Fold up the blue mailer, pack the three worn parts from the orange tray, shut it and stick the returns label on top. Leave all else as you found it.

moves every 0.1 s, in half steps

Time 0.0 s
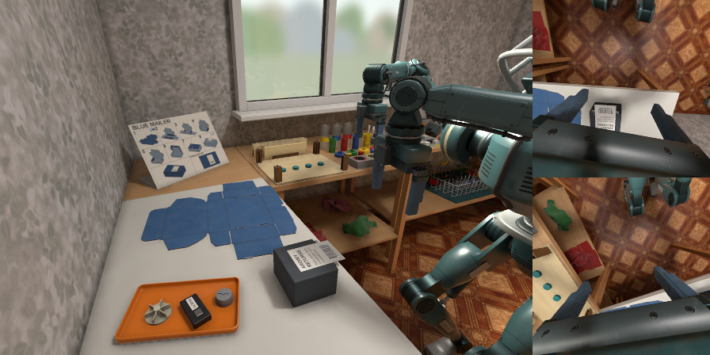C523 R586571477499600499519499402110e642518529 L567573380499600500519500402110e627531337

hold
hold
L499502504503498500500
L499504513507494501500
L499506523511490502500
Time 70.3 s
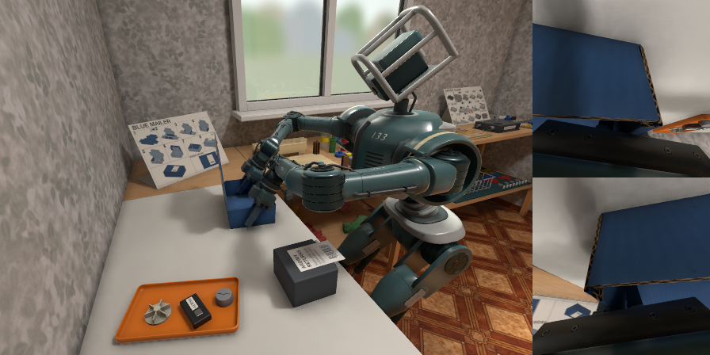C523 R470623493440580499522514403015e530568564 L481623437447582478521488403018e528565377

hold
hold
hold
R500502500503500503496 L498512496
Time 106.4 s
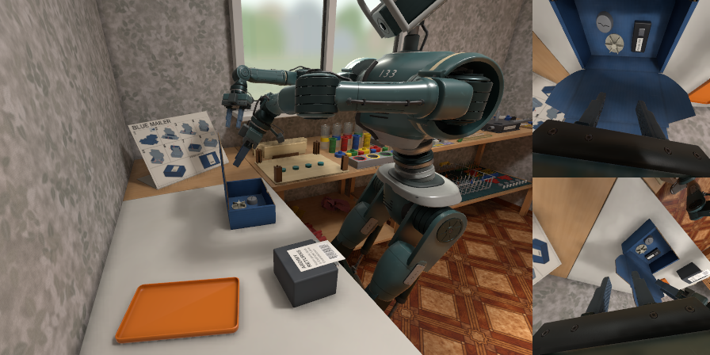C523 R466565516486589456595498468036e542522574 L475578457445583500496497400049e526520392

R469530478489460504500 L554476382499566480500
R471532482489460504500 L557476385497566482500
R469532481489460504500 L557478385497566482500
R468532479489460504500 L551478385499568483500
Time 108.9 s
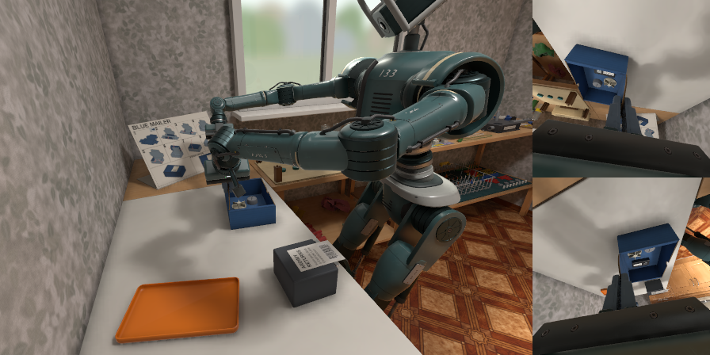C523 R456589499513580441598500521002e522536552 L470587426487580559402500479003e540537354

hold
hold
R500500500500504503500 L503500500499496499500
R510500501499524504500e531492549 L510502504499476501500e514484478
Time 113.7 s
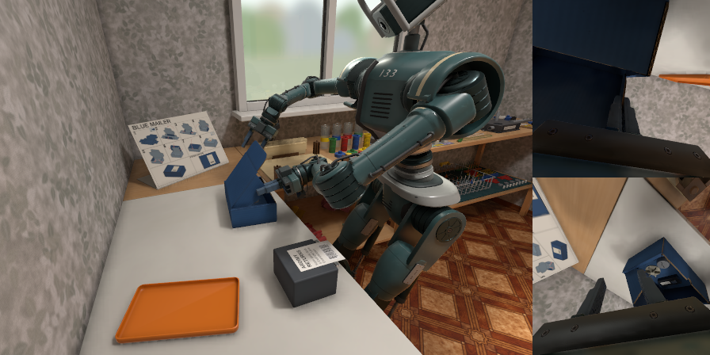C523 R482586510449585485583544467056e552532580 L490597443406525476525503403002e539566383

R504422466536456471500
R510402440529456470500e411464443
R511402427524458473500
R504428408519468479500
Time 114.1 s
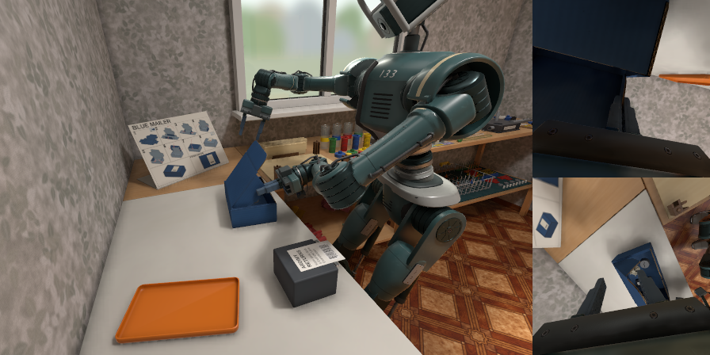C523 R483568500471595493596529504056e535526569 L490597443406525476525503403002e539566383

R496466390512476484500
R488498377507484493500
R484516373503490497500
R491526383501494499500
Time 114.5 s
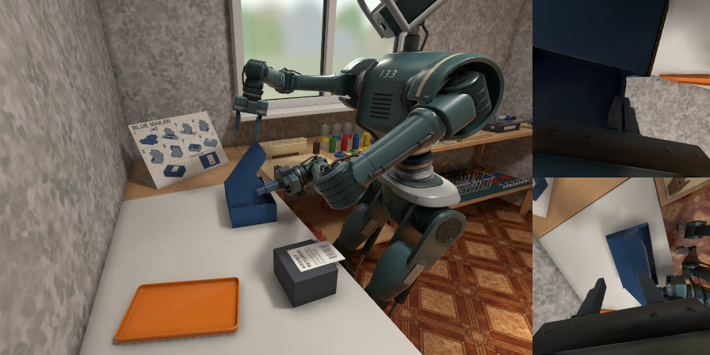C523 R481564479479598496596522518056e519524548 L490597443406525476525503403002e539566383

R501530399501496499500e464504414
R516530431
R526528462
R530528487
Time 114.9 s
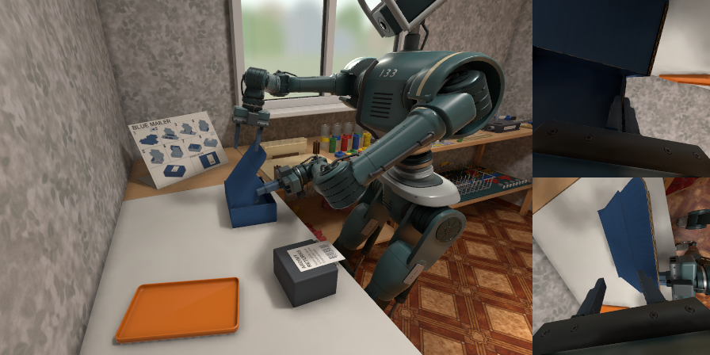C523 R484570460480598496596521520056e513525535 L490597443406525477525503403002e539566383

R527528500
R522532506
R519536506 L497504497500500497500
R514542505 L497504497
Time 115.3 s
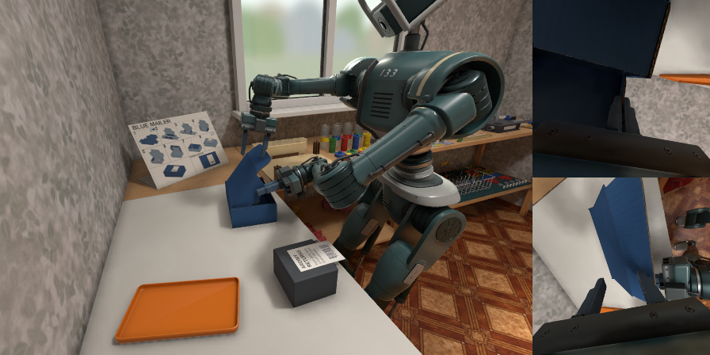C523 R489575460479598496596521520055e514528537 L490598443406524477525503403002e539566383

R510548504
R504548504
R501546501
R496540502
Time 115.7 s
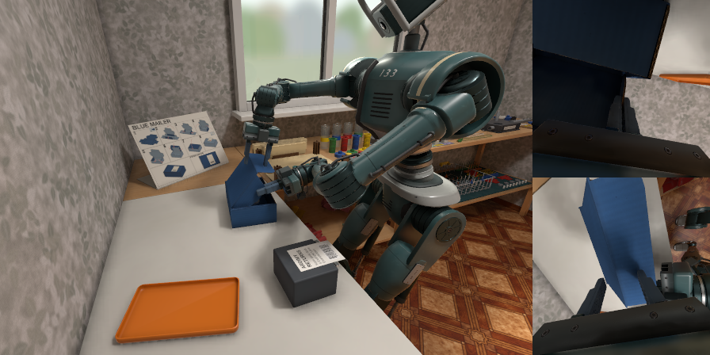C523 R490583461479598495596521520055e514532538 L490598442406524477524503403002e539566383

R492534501
R496514502
R506492502
R507486504
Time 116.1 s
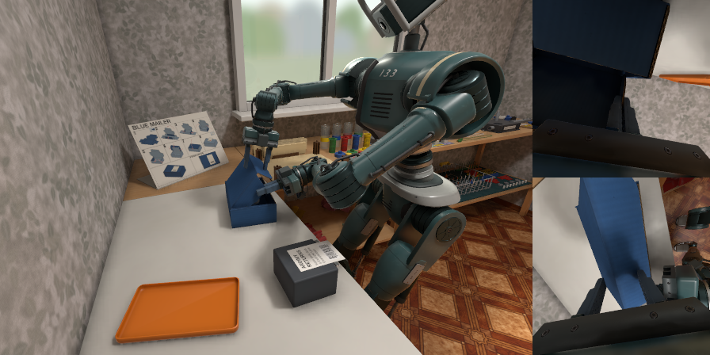C523 R490586461480598496596521520055e514533537 L490598442406524477524503403002e539566383

R503492503
hold
R499502501
L499502499501500499520
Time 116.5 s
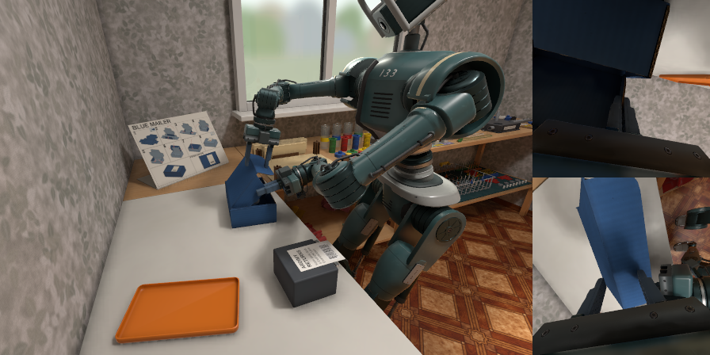C523 R491584461479598496596521520055e515533538 L490598442406525477524503403002e539566383

hold
hold
hold
hold
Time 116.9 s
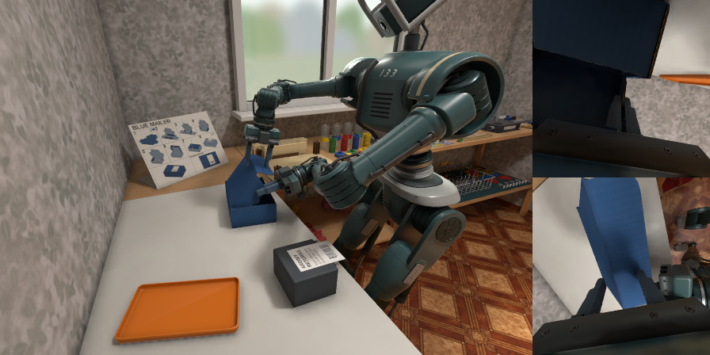C523 R491584461479598496596521520056e515533538 L490598442406525477524503403008e539566383

hold
hold
hold
L504500501
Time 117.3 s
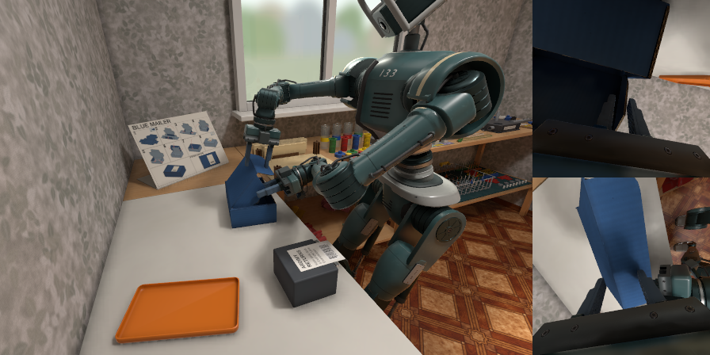C523 R491584461480598496596521520056e515533538 L489598442406525477525503403022e539566382

L534490501502502494500
L568480499505506486500
L556484470512516471500e511482427
L517496438520524456500e522452373
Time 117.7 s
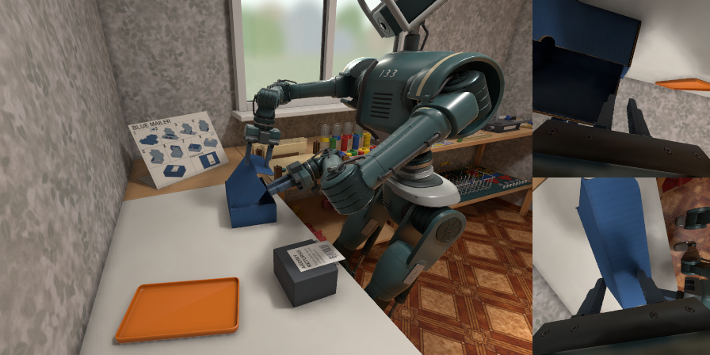C523 R491584461480598495596521520055e515533538 L499595440408536484519505402022e541565376

L488502417524528449500e540428343
L478504419525530447500e559418349
L461512436529528449500e559422382
L438520453537524450500e545434422
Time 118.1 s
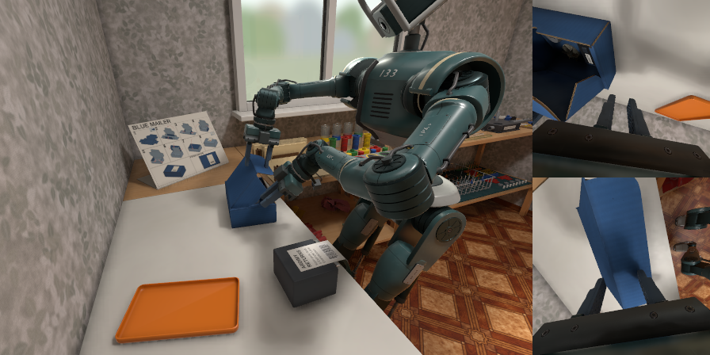C523 R491584461480598496596521520056e515533538 L493597423431571514502522402022e551549346

L423524469538518457500e519450461
L421522481536514462500
L421522489533514465500e482486511
L422522498535512467500e476520530
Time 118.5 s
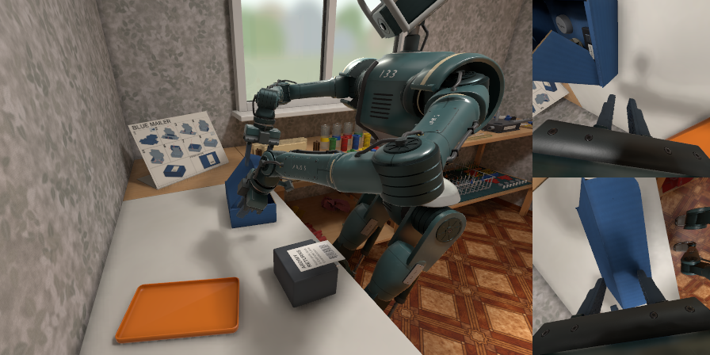C523 R491584461480598496596521520056e515533538 L476601419454579540501545411022e552542343

L424526502535512467500e470546549
L432530528536512468500e459556573
L446534567538510469500
L462536600535506472500
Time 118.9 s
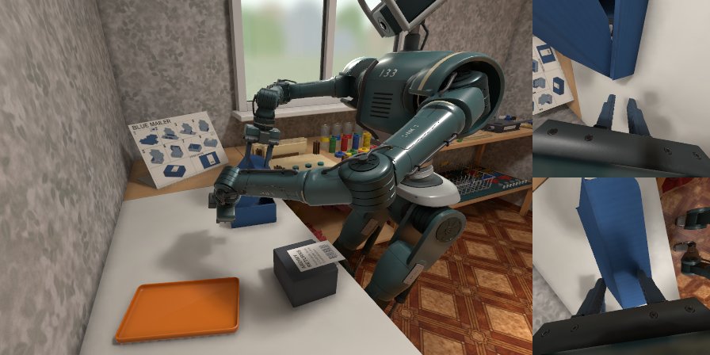C523 R491584461480598496596521520056e515533538 L463608428476574563507566426022e543552357

L473536612528504477500
L484536603520502483500
L491534583511500491500
L503526554
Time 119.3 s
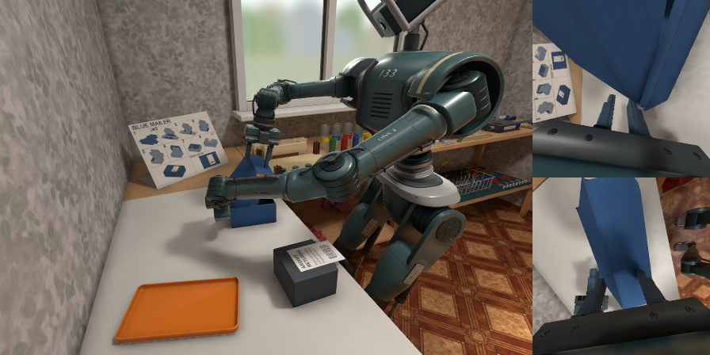C523 R491584461480598496596521520056e515533538 L460615448485567573514574435022e536559380

L518516532500500500500
L521508513
L513502503
hold
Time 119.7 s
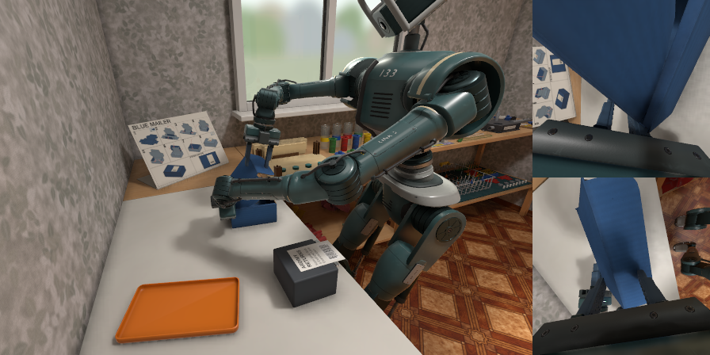C523 R491584461480598496596521520056e515533538 L463616450484567573514574434022e537561380

hold
hold
R503514500500500497500
R507528501501500496500
R504536501501500496500
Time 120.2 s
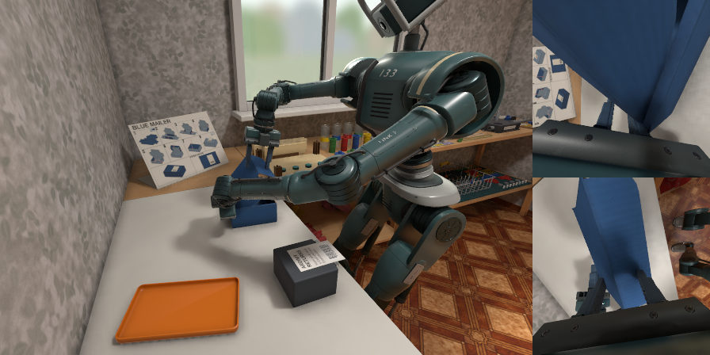C523 R492587461482598496596519520056e515534538 L463616450484567573514574434022e537561380

R499536499
R491534498499500501500
R489534498498500506500e501508501
R489536498498500511500 Le497494497
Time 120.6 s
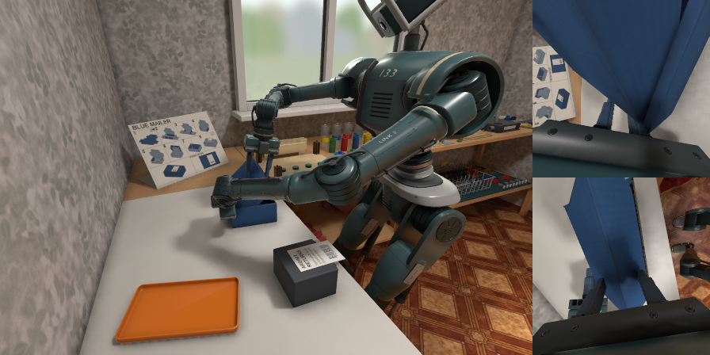C523 R491593461482598496596519520056e515537538 L463616450484567573514574434022e537561380

R491536498498500514500
R496536499495500517500
R499534501496500520500
R500534503496500523500
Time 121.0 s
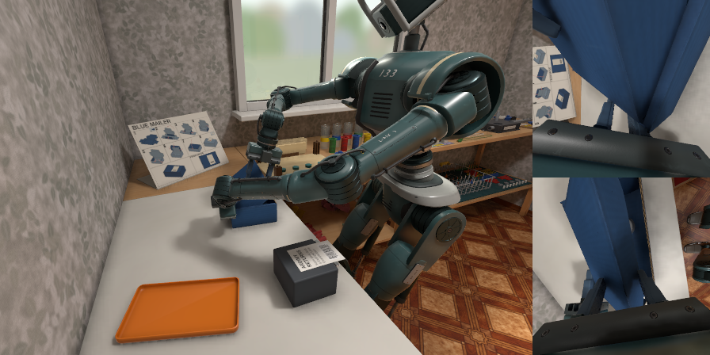C523 R491600461471595493593530520056e516540539 L463616450484567573514574434022e537560379

R503534503496500526497
R507534504495500527496
R510530504494502524500
R507520504497502513500
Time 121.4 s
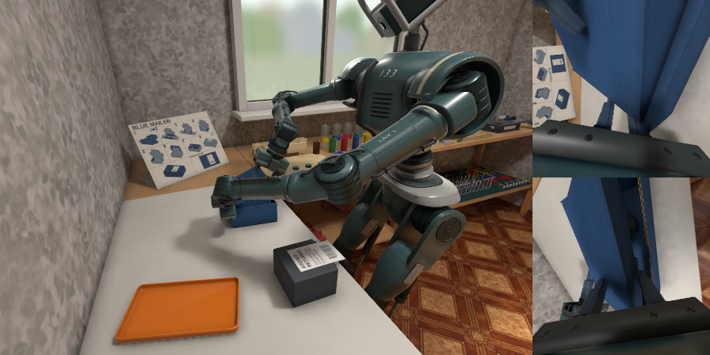C523 R492605461455589490586547519053e518545541 L463616450484567573514574434022e537560379

R504510501499500504500
hold
R501504501501500499503
hold
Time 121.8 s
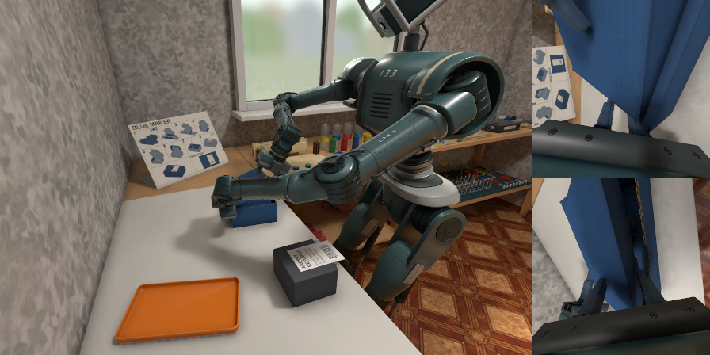C523 R492606461451586490584550518057e519546542 L463616451484567573514574434022e537560379

hold
R509500502504500477517
R519498506509500457500
R519496503509500447500
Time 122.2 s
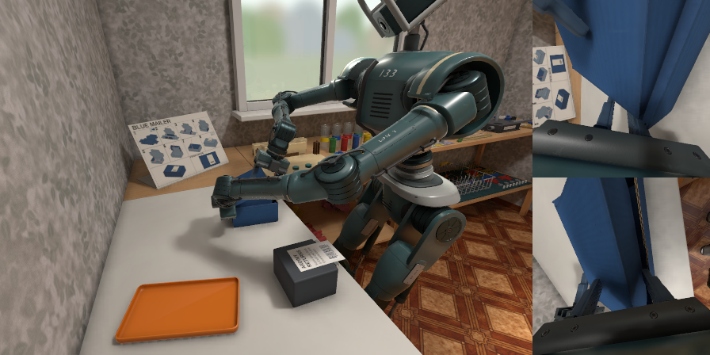C523 R494606462464593493591537520074e518544541 L463616451484567573514574434022e537560379

R517498502509500447500
R514512502510500453500
R510524501506500463500
R507532501504500477500
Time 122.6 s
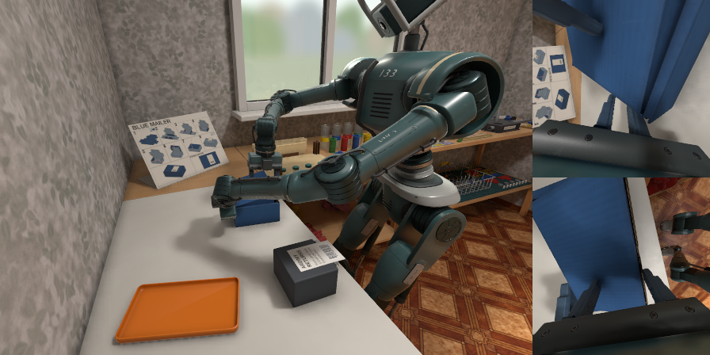C523 R497608463496600499598504521074e516543536 L463616450484567573514574434022e537560379

R503528500
R501520501
hold
hold
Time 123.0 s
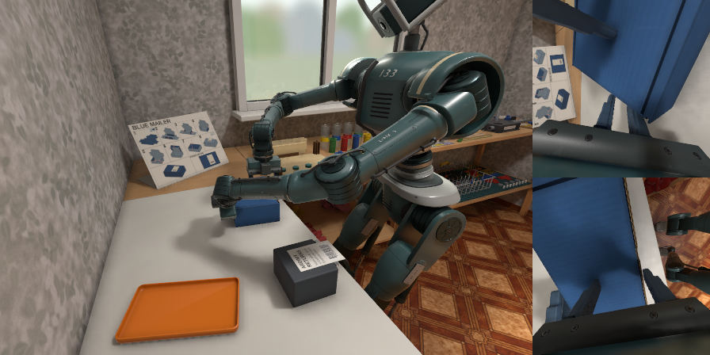C523 R497611463500600500598500521074e516545535 L463616450484567573514574434022e537560379

hold
R500482500 L505468459499500501511
R500460500 L509436417496500504500
R497444503500502500500 L520420395485502516500
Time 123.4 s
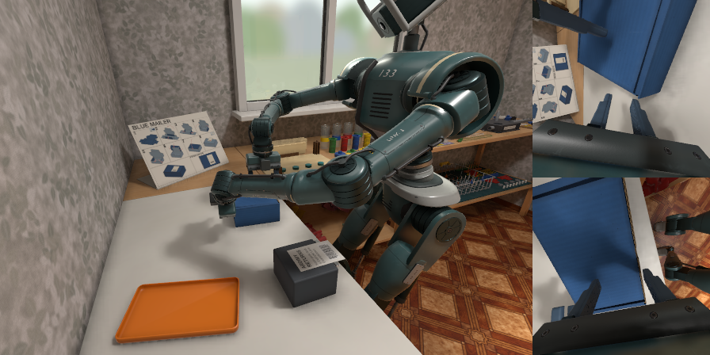C523 R497606463500600500598500521074e516543535 L464608439482568571512573433033e539558370

R495450512497504500500e498468517 L534422404475504528500
R485460526494508500500e506476532 L543428415463504539500
R480474535492512501500e514488542 L548432422456506547500
R476486543490514499500 L544446432453512550500
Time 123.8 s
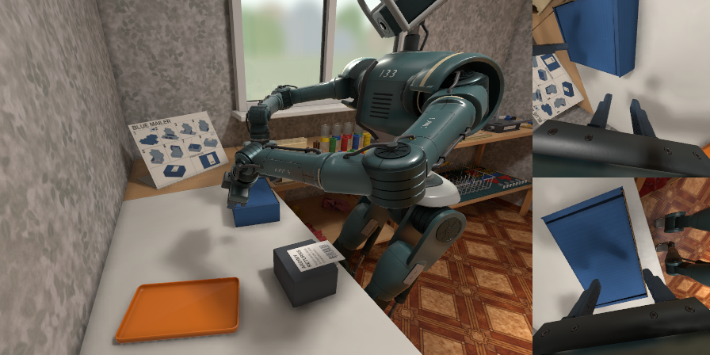C523 R494598468499600495599501514074e517538541 L473593422462577551490551415033e549544346

R473492546489516501500 L539464441453518547500
R473494546489516501500 L531486453450524541500e532468464
R473494546490516502500 L526500459448528537500e521472476
R473494546490516502500 L522504463450532536500e519482482
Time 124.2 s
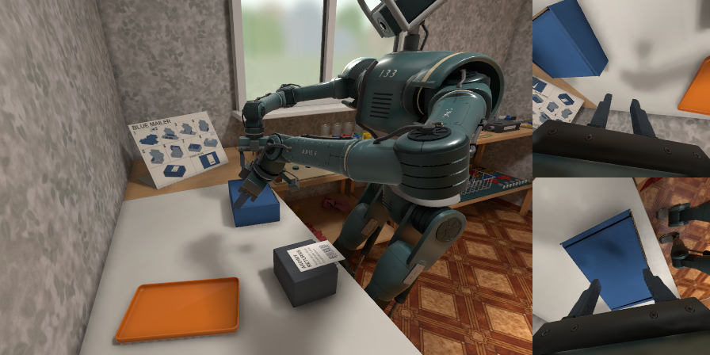C523 R488597478498599488600503502074e522538551 L480590412445578531464512407033e556537338

R473494546490514499500 L522506463450532536500
R473494546489514501500 L522506463450530536500
R473494546489516501500 L522506463447530536500
R473494546489516501500 L520504465447532536500
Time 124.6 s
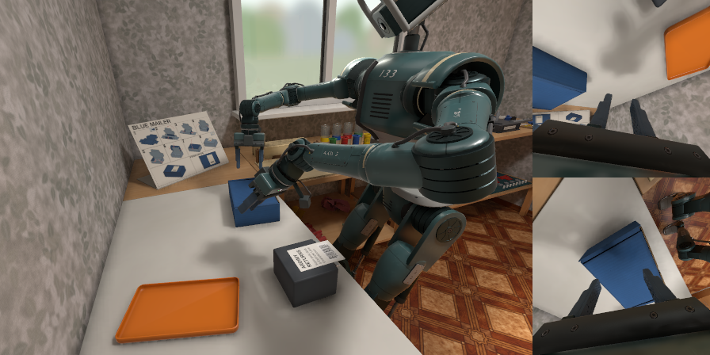C523 R483596487496598480600502491074e527538559 L484591404431570517447467422033e561536334

R472492547490516502500 L520504465450532536500
R473492546490516502500 L520504465450532536500
R473494546492516501500 L522502466448530537500
R472494547490514499500 L522502469448530537500
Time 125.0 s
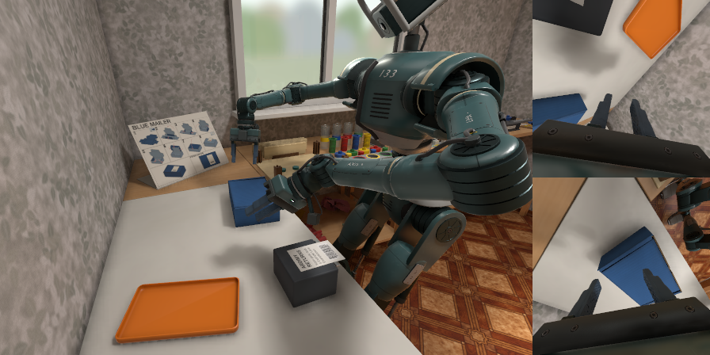C523 R477594497493596474598502480074e533537565 L489592397417555510447429454033e569538330

R472494547489514501500 L522500469450530536500
R473492546490516502500 L522500469450532536500
R476494543492516501500 L522500472454530534500e544500483
R483496528494510500500 L515500484470518522500e525498490
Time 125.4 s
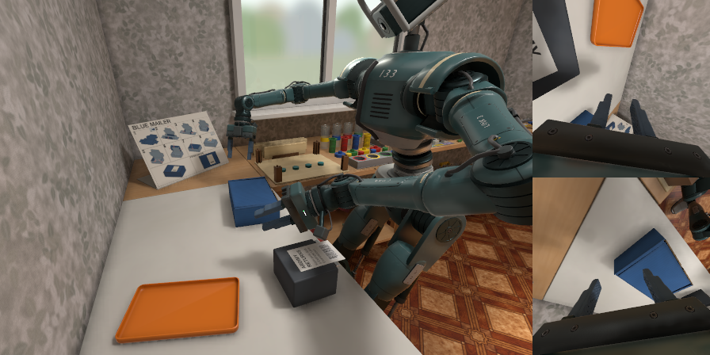C523 R472593506490594468595500469074e537537569 L494592391408538512461408492033e578539326

Le508500497
L500500500499502501500
hold
hold
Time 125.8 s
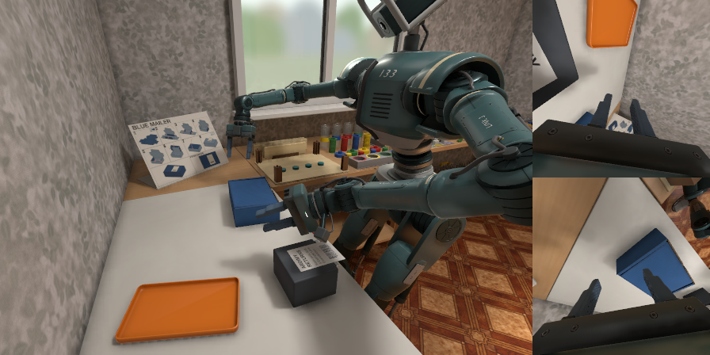C523 R472593507489594468595500469074e537537570 L494592390408536513463407495033e580539326

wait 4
R501498499
hold
hold
hold
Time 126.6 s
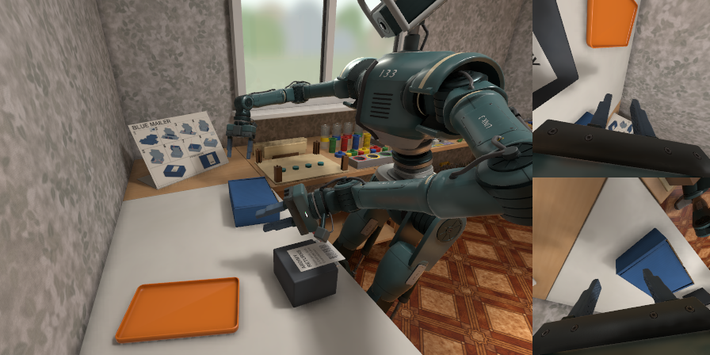C523 R472593506489594468595500469074e537537570 L494592390408536513463407495033e580539326

B496499503
B485497512
B469495525
B455492537
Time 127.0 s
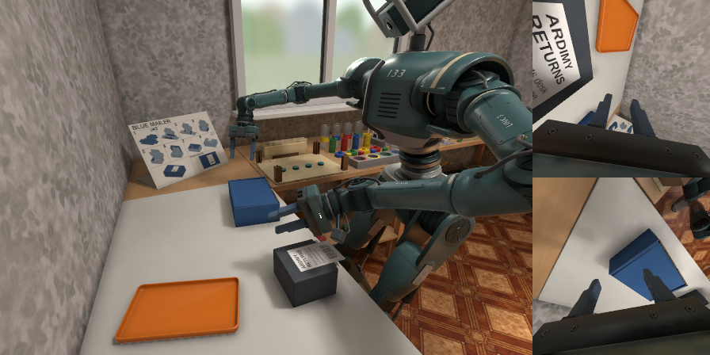C523 R477593502491594467596500473074e539537569 L505592388407537509463407493033e590539327

B447489544
B444488546
L499500501 B447489544
B456492537
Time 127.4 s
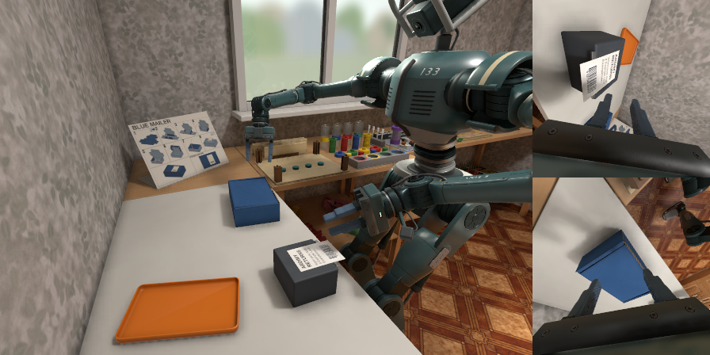C523 R494593494495594467599500486074e547537568 L537592383407536497464407488033e628539334

B471495525
B487498511
hold
hold
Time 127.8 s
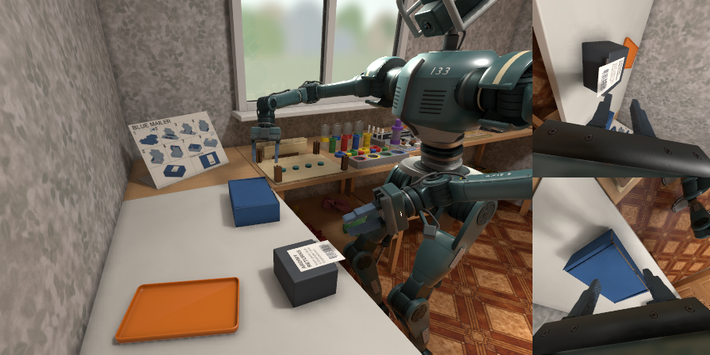C523 R499593491496594466599500489074e550537567 L545592383407536494465407487033e642539337

hold
hold
hold
hold
L501542496
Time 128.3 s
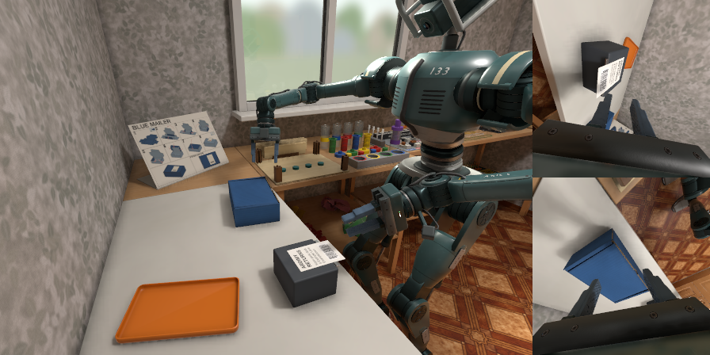C523 R498593491496594466599500489074e549537567 L544592383407536494465407487033e641539337

L498578493
L487572494
L471538496
L464514498
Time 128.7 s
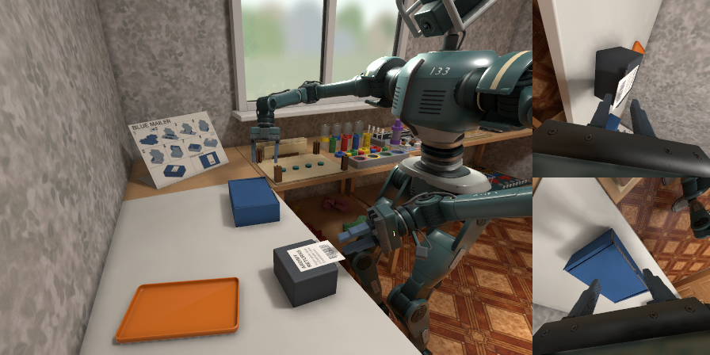C523 R498593491496594466599500489074e549537567 L541604381407536494465407487033e637546339

L466504496
L479500497
L493500499
hold
hold
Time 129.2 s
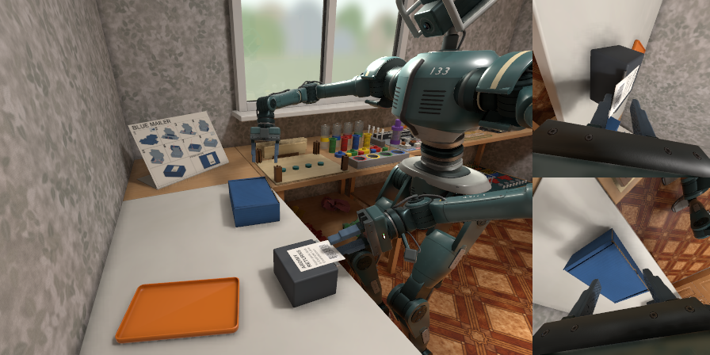C523 R498593491496594466599500489074e549537567 L536605381407536494465407487033e634547340

R494500500500498500460 L496502502500500500467
R487500502500496500460 L490504502e486500504
R485500502500494500460 Le487498502
R485500502500494500464
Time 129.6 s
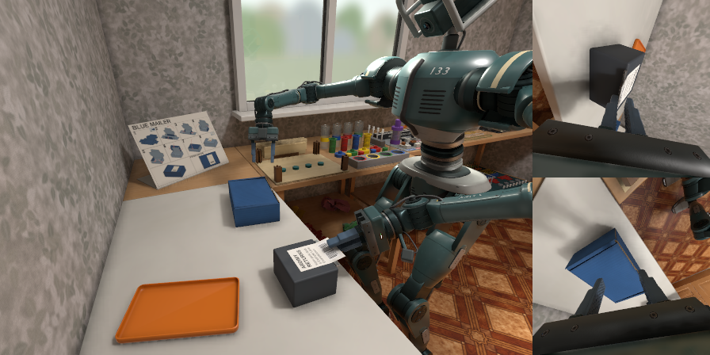C523 R496593492497594466600500492055e549537566 L535605381407536494465407487009e632546340

R486498504500494500500
R486498504500494500500 L503498500
R486500504500494500500 L510490501
R486500501500494500500 L518478500
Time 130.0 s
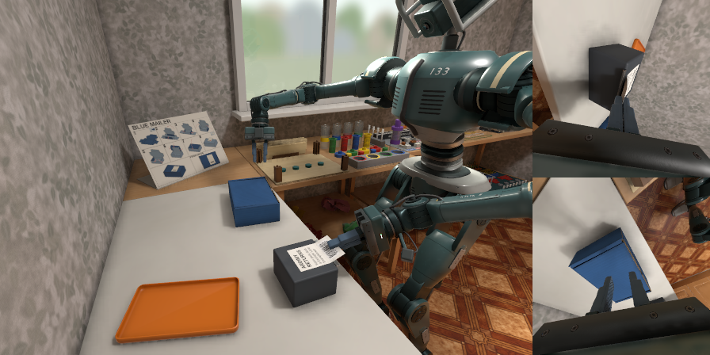C523 R493593493499594466600500496028e547537564 L535605381407536494465407487000e632546340

R487498502500494500500 L526466501
R486500504 L523454501
R486500504501496501500 L513434503
R485500502500494503500 L501418514
